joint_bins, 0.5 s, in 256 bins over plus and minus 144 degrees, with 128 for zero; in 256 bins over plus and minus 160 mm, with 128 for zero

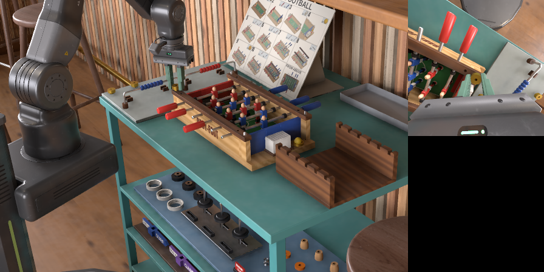R joints -1 37 101 0 42 167, 483 -56 112, 0 0 -100, -25 97 0, 23. Torso joints 423. Base. Camera -849 -1341 897, 66 59 -46, 64 -77 -7

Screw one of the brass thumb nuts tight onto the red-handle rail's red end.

128 128 128 128 127 122 77 128 128 128 128
